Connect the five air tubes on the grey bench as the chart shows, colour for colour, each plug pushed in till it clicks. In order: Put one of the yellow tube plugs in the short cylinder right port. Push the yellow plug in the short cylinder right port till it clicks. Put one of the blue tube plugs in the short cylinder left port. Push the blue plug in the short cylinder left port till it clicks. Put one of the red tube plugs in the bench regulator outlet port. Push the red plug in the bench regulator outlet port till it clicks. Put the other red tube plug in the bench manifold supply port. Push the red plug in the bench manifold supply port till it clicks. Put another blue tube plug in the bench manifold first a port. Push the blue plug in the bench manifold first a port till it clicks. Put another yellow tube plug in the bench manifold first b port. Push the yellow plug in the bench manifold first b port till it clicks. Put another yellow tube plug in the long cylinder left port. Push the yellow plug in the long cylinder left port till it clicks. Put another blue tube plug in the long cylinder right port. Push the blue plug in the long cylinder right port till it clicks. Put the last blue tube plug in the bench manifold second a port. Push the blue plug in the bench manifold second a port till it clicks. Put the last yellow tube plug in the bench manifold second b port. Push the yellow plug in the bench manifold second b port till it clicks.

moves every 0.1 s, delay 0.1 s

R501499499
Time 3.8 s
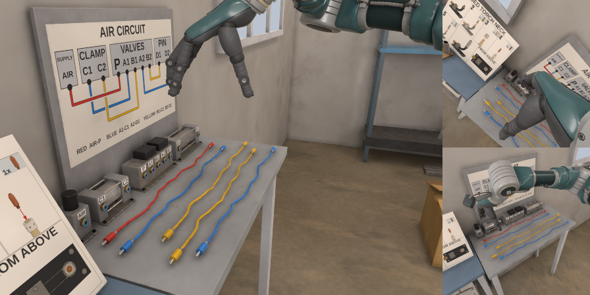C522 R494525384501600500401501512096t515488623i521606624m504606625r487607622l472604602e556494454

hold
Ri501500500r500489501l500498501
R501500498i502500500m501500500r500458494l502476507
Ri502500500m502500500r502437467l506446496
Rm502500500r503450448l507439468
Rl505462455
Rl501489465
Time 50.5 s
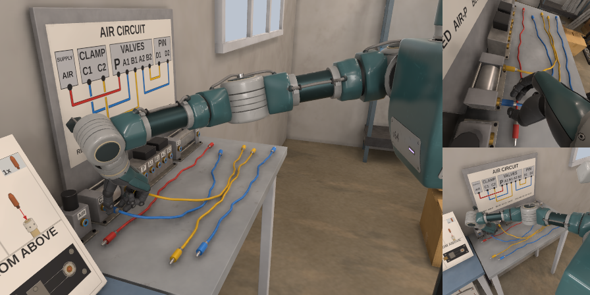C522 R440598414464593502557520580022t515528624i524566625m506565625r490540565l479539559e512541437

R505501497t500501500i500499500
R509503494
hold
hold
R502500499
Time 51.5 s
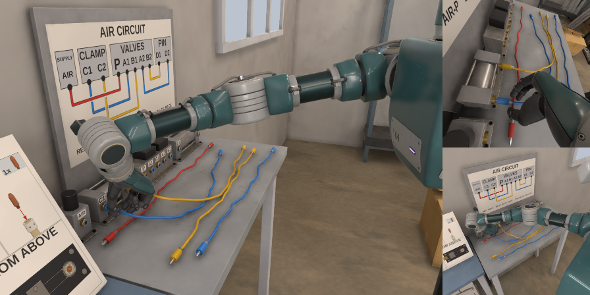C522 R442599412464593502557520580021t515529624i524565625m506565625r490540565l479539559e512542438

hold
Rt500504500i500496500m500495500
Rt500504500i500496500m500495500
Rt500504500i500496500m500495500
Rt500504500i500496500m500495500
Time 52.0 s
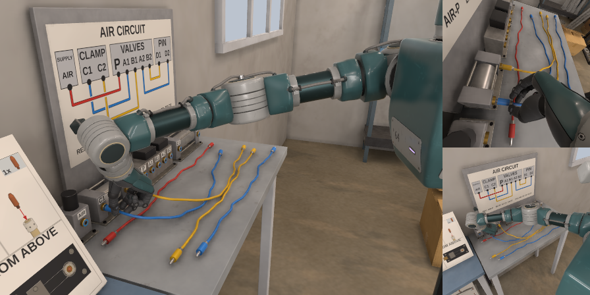C522 R442598413464593502557520580009t515535624i524559625m506558626r490540565l479539559e512542438

Rt500499500i500496501m500494500
R501500499i500496500m500493499
Ri499494500m500498499
Ri499494500
Rt500507498i499497499m499495498
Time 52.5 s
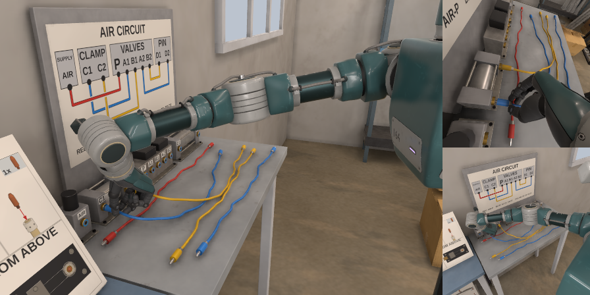C522 R442598413464593502557520580006t515534625i524553626m507555626r490540565l479539559e512542438

Rt500510497i499496497m499492497r500501499l500500499
Ri499497498r500501498l500501498
Rt501510498
R500499500r500500498l500501498
R499498501
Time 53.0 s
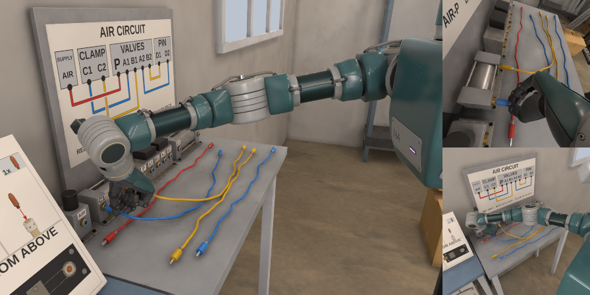C522 R442598413464593502557520580004t515535625i524553626m506554626r490541564l478540558e512542438

R496498502
R494499502
R493499503
R492500503
R493500502
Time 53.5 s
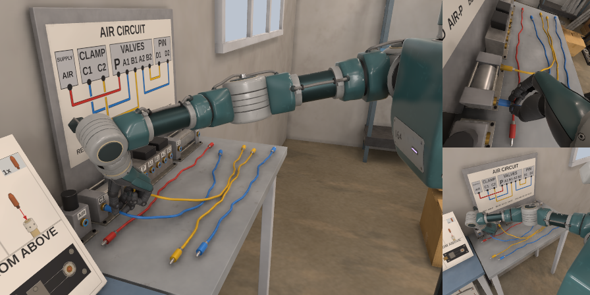C522 R441598413465594502557520580003t512536625i524554626m506554626r490541563l478540557e512542436

R495499501
hold
hold
R498500501
R500500501t505508498r500500499
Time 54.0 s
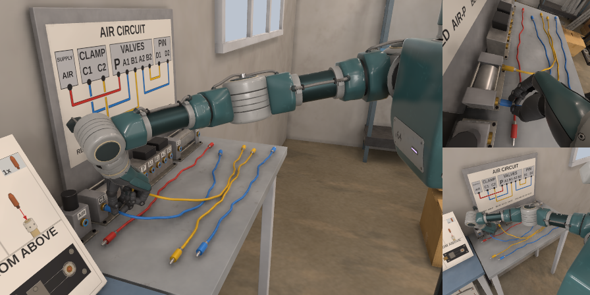C522 R441598413465594502557520580003t511537624i524554626m506555626r490541563l478540557e512541435

Rt505504499i499499499m500497498r499500500
R499500500t505498500i500506500m500505499r500500502l500500501
Rt504493500i500511500m500509499r500500502l501499503
Rt504492500i501510500m500509499r500500502
Rt503493500i500506500m500507500r500500502l500500501
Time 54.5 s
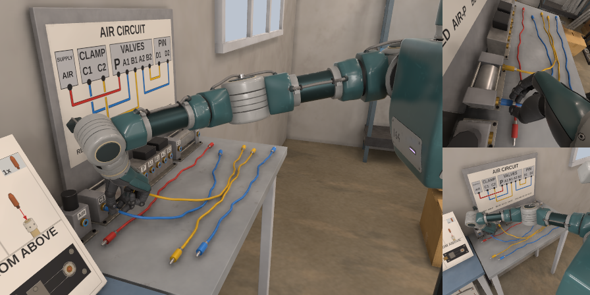C522 R440598414464593502557520580014t514532624i524562626m506561625r490540564l479539559e512542436

Rt501497500m500503500l500500501
hold
R503499499t499501500m500499500
R506501497
R509503495
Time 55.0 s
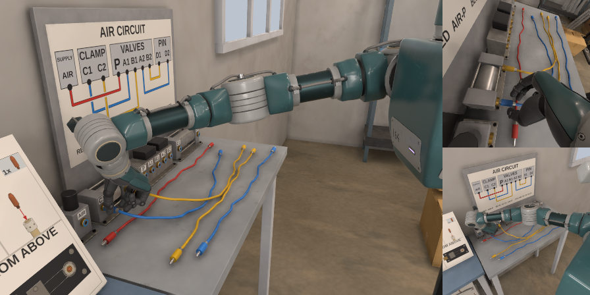C522 R441598414464593502557520580022t515528624i524565626m506565625r490540566l479539560e512542437

R507502495
hold
hold
hold
R500499500
R500499501t500502500i500496500m500498500
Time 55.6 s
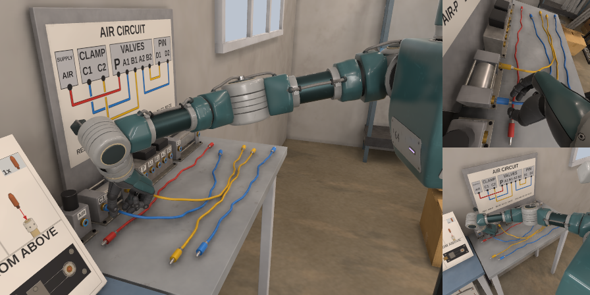C522 R442599412464593502557520580021t515529624i524565626m506565625r490540566l479539560e512543438

Rt500505500i500494500m500495500
Ri500494499
R501499499t500504500i500493499m500495500
Rt500504500i500494500m500495500
Rt500504500m500495500
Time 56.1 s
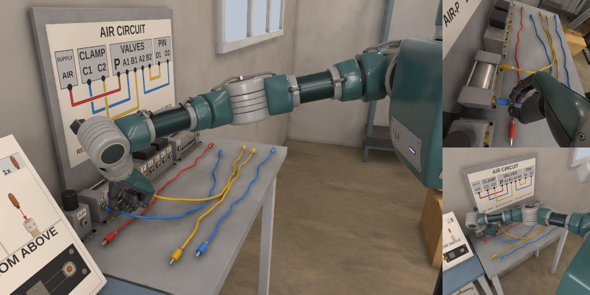C522 R442598413464593502557520580011t515534624i524558625m506560625r490540566l479539560e512543438

Rt500504500i500497500m500495500
Rt500499500i499500500m500494500
Rm500493499
Rt500503499i499498499m500497498
Rt501512497i499494498m499495497r500500499l500500499
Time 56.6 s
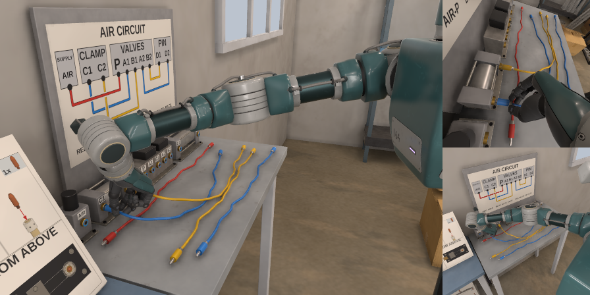C522 R442598413464593502557520580006t515534625i523555626m507555627r490540566l479539560e512542438

Rt502520493i499490496m499491495r500500497l500500497
Rt503525490i498488495m499488493l501500497
Rm499488494r500500497
Rt502521492i497490496m499490495r500500497l501501497
R500499501t502515495i498493498m499493497
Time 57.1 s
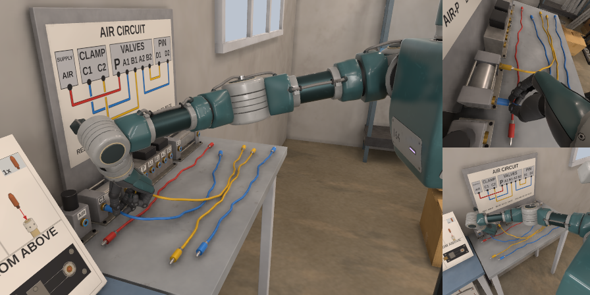C522 R442598413464593502557520580002t515537624i524553625m507555625r490540563l479539557e512543438

R498498502t501509497i499496499m500495498r500500497l500500498
R496498502t501508498m500496498r499501499l500500499
R494498503
R492499504r500501501l500500501
R492499504
